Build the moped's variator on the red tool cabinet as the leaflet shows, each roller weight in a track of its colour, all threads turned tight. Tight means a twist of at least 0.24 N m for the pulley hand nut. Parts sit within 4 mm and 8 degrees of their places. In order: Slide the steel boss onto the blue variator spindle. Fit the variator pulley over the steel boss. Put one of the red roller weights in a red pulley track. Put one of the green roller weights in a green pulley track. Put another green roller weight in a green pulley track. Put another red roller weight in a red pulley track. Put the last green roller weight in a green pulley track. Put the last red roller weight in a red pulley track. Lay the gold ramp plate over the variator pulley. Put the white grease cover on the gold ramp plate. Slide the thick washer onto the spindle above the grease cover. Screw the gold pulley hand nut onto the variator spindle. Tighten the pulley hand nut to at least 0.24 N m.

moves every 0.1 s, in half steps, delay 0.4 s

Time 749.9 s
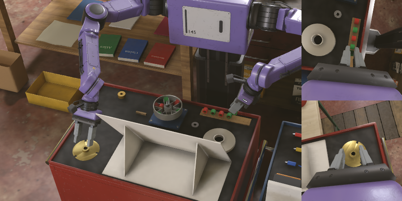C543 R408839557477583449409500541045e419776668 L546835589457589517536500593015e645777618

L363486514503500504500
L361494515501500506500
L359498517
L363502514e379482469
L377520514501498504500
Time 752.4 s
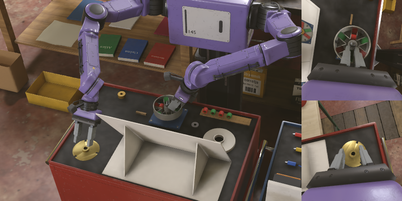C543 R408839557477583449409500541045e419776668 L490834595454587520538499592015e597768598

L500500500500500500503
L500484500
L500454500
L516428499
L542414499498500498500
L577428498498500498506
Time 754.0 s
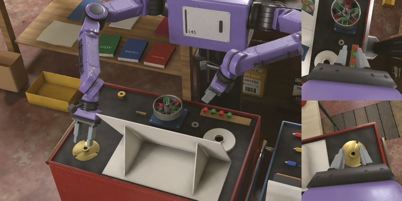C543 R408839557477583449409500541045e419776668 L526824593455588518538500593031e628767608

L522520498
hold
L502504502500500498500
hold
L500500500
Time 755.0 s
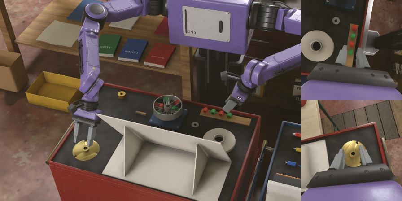C543 R408839557477583449409500541045e419776668 L542836592457589517537500593031e642775616

L502524500
hold
hold
L500500500500500500478
hold
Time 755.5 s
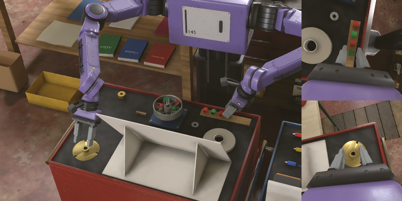C543 R408839557477583449409500541045e419776668 L542844592457589517537500593031e641777615

hold
hold
hold
hold
L492474501500494500500
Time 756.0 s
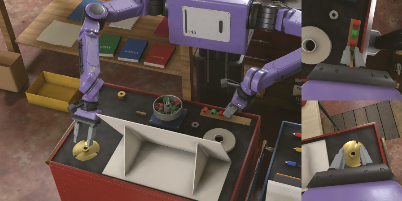C543 R408839557477583449409500541045e419776668 L543844592457589517537500593015e641777615

L482444501500488500500
L465414500500476502500
L451400500499466504500
L431404499499458504500
L413416500499454506500
L395440501501452506500
L383460501499452506500e411436464
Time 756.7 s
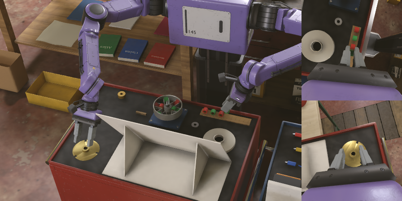C543 R408839557477583449409500541045e419776668 L539835592456589513529500596015e641775615

L374478500499452506500
L373490502499454506500
L373496502499454506500
L373498502499454506500
L374498500497452509500
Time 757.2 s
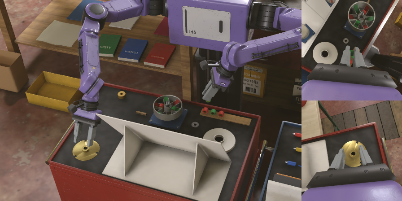C543 R408839557477583449409500541045e419776668 L520821591452588497496501600015e630764610

L377504502497452509500
L393522501497454507500
L413542500499458506500
L447552498499466504500
L473548498499476504500
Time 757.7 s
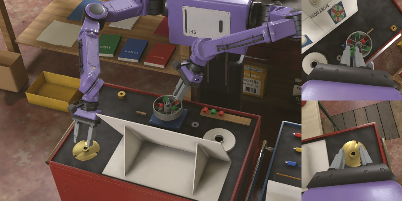C543 R408839557477583449409500541045e419776668 L493820592453586480463501593015e604753605

L493532497
hold
L502506500500498500500
hold
hold
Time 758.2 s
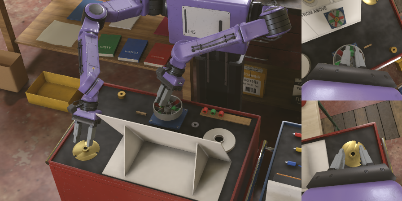C543 R407839557477583449409500541045e419776668 L479828592456584468441500581015e582752605

hold
L500506500
L500512500
L500518500
L500520500
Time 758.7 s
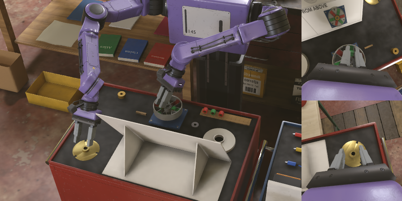C543 R408839557477583449409500541045e419776668 L479829592457584467439500580015e581752605

L500520500
L500518500
L502514500
hold
hold
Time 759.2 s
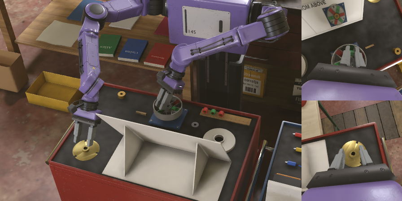C543 R408839557477583449409500541045e419776668 L479832592457584467439500580015e581753605

L500500500
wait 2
L500500500500500500510
L500500500500500500503
L500484500500502500500
L500458500500504500500
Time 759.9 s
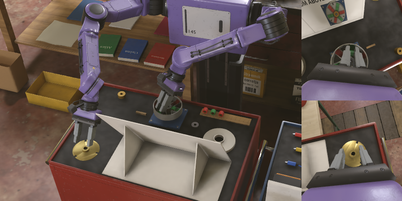C543 R408839557477583449409500541045e419776668 L479834591457584467439500580015e580754604

L509432503500514500500
L521418505500528498500
L544428507499540496500
L570452505501544496500
L592478503501546496507
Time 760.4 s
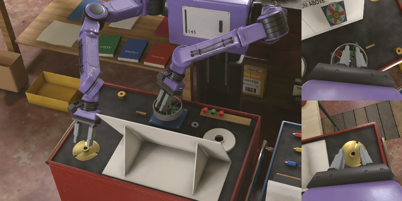C543 R408839557477583449409500541045e419776668 L479832591456584468440500580018e581754605

L602496506501548496500
L606504505501548494505
L607512507501548494500
L607518507501548494500
L605526507501548496500
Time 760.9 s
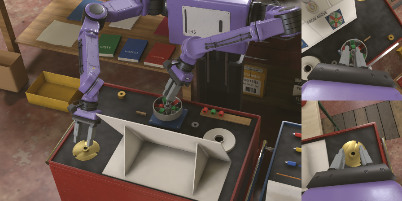C543 R408839557477583449409500541045e419776668 L487820592452585477459501591018e597752605

L603536508501548494500
L600544506501548494500
L596552507501548494500
L590558506501546494500
L578558506503542493500
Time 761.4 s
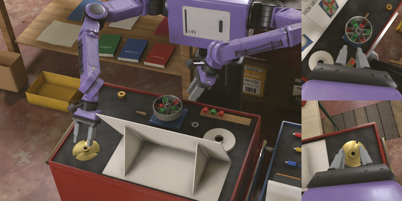C543 R408839557477583449409500541045e419776668 L511822593450587496495502600030e621761606

L559548505501532496500
L539534504501522496500
hold
hold
L502502500
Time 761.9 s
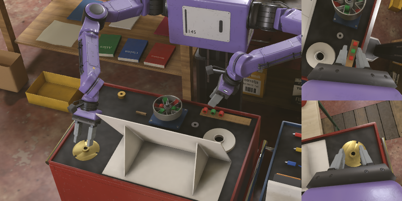C543 R408839557477583449409500541045e419776668 L530832594454588512528501596030e635771611

hold
hold
L500524500
L500544500
L500552502
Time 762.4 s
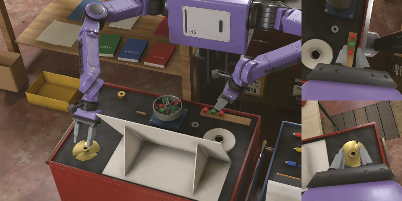C543 R408839557477583449409500541045e419776668 L535836595457589517537500593030e637773612

L500542500
L502524500
L500512500
hold
L500500502500500500479
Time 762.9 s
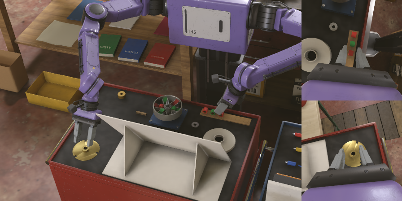C543 R408839557477583449409500541045e419776668 L535842595458589517537500593030e636774611

hold
hold
hold
L500500500
L500500500500500500494
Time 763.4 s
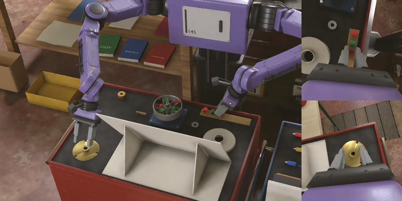C543 R408839557477583449409500541045e419776668 L535844595458589517537500593015e636775611

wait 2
L492474501500494500500
L484450501500488500500
L474426502500476502500
L466418503500466502500
L454418505500458502500
L444424505500456502500
L432436507500454502500
L422448509499454504500
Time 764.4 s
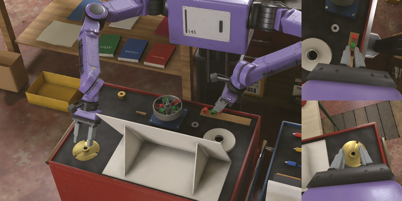C543 R408839557477583449409500541045e419776668 L533838595456589514531500595015e636773611

L412464510499454504500
L409478511499454504500
L407490511501454504500
L407496513501454504500
L407500511499454504500
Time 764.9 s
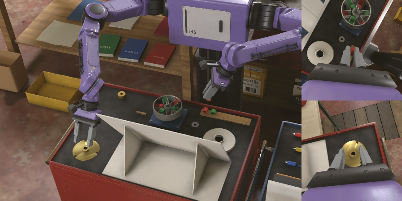C543 R408839557477583449409500541045e419776668 L521823596453588500500500600015e629764610

L409504513498454502500e385454501
L421522511498454502500
L437540508498456502500
L462550502498464502500
L482548499500472502500
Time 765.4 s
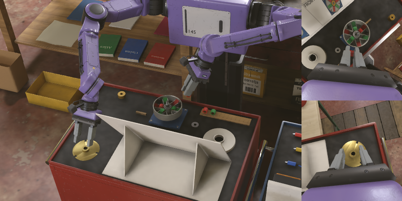C543 R408839557477583449409500541045e419776668 L502821598454588485468500595015e609754606

L495532497500484502500
hold
hold
hold
hold
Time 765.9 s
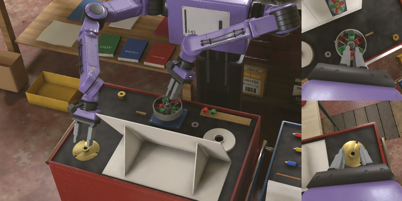C543 R407839557477583449409500541045e419776668 L490828600460587471442500582015e590750606

L500506500500492500500
L498512498500486500500
L498518498500486500500
L498520500
L500520500
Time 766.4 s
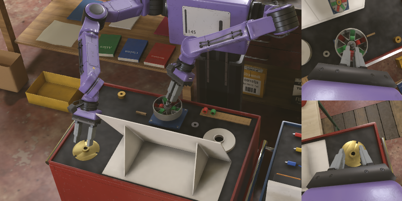C543 R408839557477583449409500541045e419776668 L490830599460587470440500580015e589750606

L500518502
L502512500
hold
L500502500
hold
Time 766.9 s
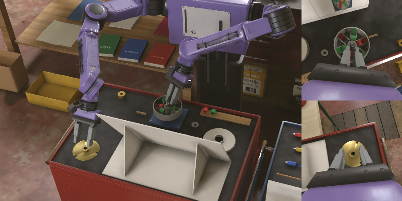C543 R408839557477583449409500541045e419776668 L489833599462587467434500575015e586750606

hold
L500500500500500500510
L500500500500500500503
L500486500500502500500
L500462502500506500500
L502438502500516500500
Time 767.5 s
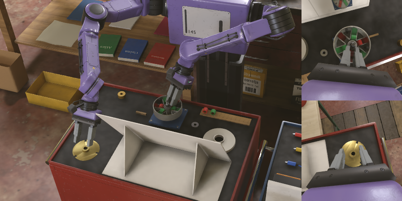C543 R408839557477583449409500541045e419776668 L489835599462587467434500575015e585751606

L509426503500528500500
L523432502500540498500
L540448500500546498500
L558468497500548498504
L570486495500548498500
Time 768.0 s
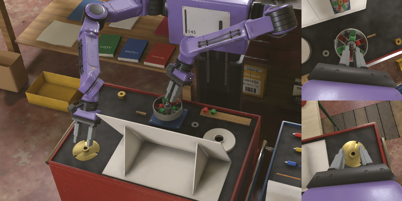C543 R408839557477583449409500541045e419776668 L489828599461587469438500579018e588750606

L574498496500548498505
L576508496502548498500
L576518496502550498503
L574526496502550498500
L572536496502548498500
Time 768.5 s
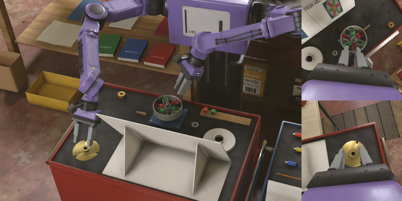C543 R408839557477583449409500541045e419776668 L499820599454587483467501594027e604751606

L568542497500548498500
L564548498500548498500
L561552498500550498500
L553552500502546498500
L542546499502538498500
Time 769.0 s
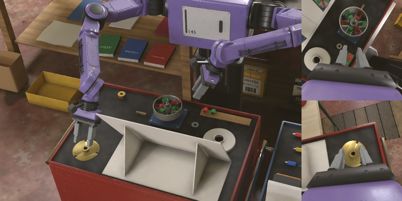C543 R408839557477583449409500541045e419776668 L513823598452588498498501600030e622761607

L530534499500528498500
hold
hold
L502502500
hold
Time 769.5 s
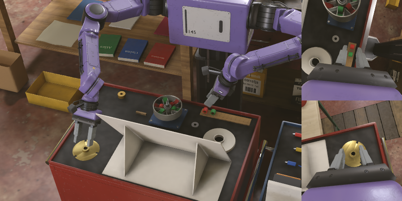C543 R408839557477583449409500541045e419776668 L526834598455588515532500595030e631770609

hold
L500524500
L500544500
L500552502
L500542500
hold
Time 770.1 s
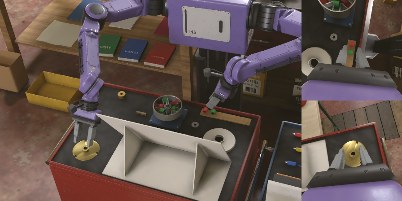C543 R408839557477583449409500541045e419776668 L527836598457588517537500593030e631771609

L500512500
hold
L500500502500500500479
hold
hold
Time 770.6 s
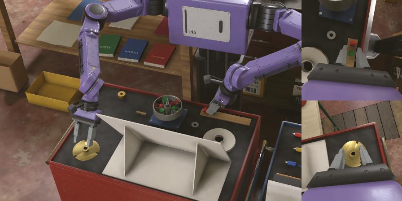C543 R408839557477583449409500541045e419776668 L527844598457588517537500593030e630773607

hold
L500500500
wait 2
L494476499500490500500
L486452500500476500500
L476430500500454500500
L469424499500436500500
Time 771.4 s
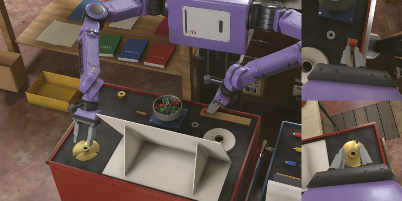C543 R408839557477583449409500541045e419776668 L527844598457588517537500593015e630774607

L463424498498424500500
L455428497498420502500
L447438498498418502500
L438448502498416502500
L432460503498416502500
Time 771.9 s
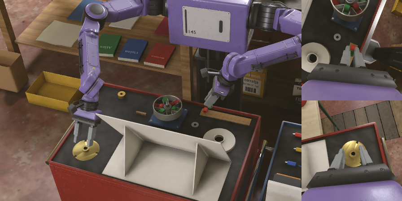C543 R408839557477583449409500541045e419776668 L524834597454589505511500599015e630769609

L426470504498416502500
L424482506499416504500
L424490506499416504500
L424496508496416503500
L424498508498416502500
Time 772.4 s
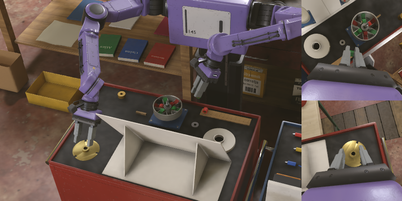C543 R408839557477583449409500541045e419776668 L512822597459588477454501589015e618755608

L425500510498416502500
L427506512498416502500
L439524512498416502500
L453540510496420503500e373520541
L473548506496430503500
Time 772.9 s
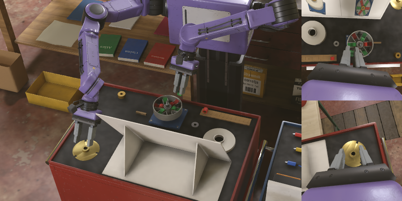C543 R408839557477583449409500541045e419776668 L496820598479587457411501546015e589744610

L488544504498446500500
L498530502500468500500
L502516500500484500500
hold
hold
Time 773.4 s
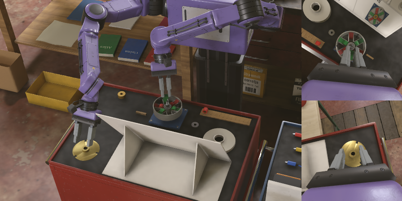C543 R407839557477583449409500541045e419776668 L485827600505587450400501491015e561746617

hold
L500504502
L500512500500502500500
L502518500
L502520500
L500520500
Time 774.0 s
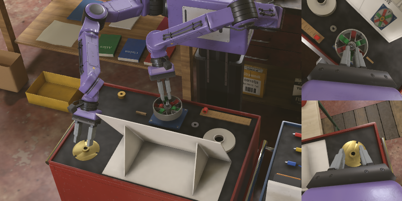C543 R408839557477583449409500541045e419776668 L485830600510587451402501481015e556749619

L500518500
L500514500
hold
hold
hold
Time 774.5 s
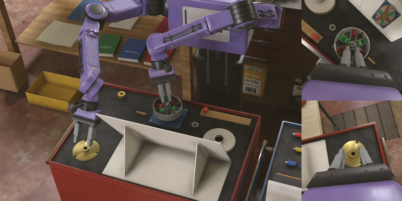C543 R408839557477583449409500541045e419776668 L485833600510587451402501481015e556750618

hold
L500498500500500500510
L500498500500500500503
L500486500500502500500
L500462500500510500500
L500440500500526500500
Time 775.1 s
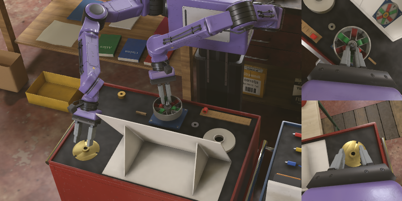C543 R408839557477583449409500541045e419776668 L485835600510587451402501481015e555751617

L502428500500550500500
L512434498502568500500
L530448497502578500500
L546466497502582500503
L558482495500584500500
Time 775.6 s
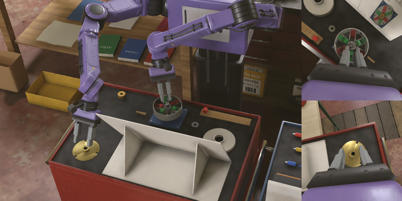C543 R408839557477583449409500541045e419776668 L485830600507587450401501487018e558749618

L564494496500584500507
L566500497502584498500e640522473
L567504499502584498505
L567504501502584498500
L569510501502584500500
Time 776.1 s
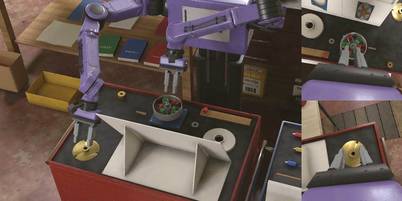C543 R408839557477583449409500541045e419776668 L491820600481587454408501539021e580744612

L569514501502584500500
L567524501500582500500
L561536502500584498500
L553548503500584498500
L541558505502584498500
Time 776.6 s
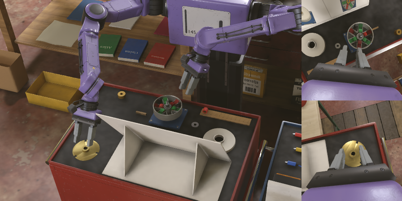C543 R408839557477583449409500541045e419776668 L505820599460588474447501585030e609751608

L529560505502578500500
L519556505502568500500
L511540504500548500500
L505524503500528500500
hold
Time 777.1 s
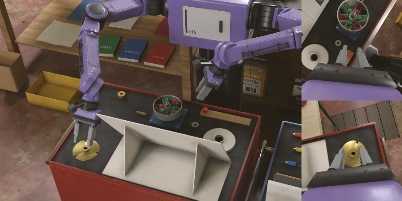C543 R408839557477583449409500541045e419776668 L518828600453588501504501600030e626764608

hold
hold
hold
L500522500
L500544500
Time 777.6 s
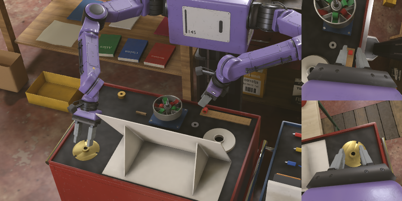C543 R408839557477583449409500541045e419776668 L520836601456588517537500593030e625770605

L502552502
L502542500
L500524500
hold
hold
L500500500500500498479
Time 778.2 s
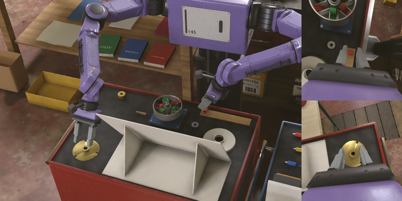C543 R408839557477583449409500541045e419776668 L520841601456588518537500593030e624772604

hold
hold
hold
hold
L500500502
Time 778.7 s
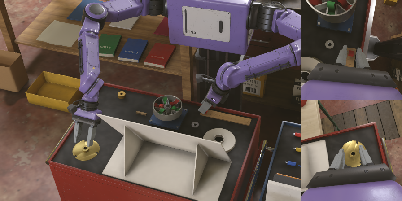C543 R408839557477583449409500541045e419776668 L520844601456588517537500593025e624773604

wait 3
L500474498500490502500
L499450496498476502500
L499428494498456502500
L499422492498436502500
L494420491498424502500
L488422488496420503500
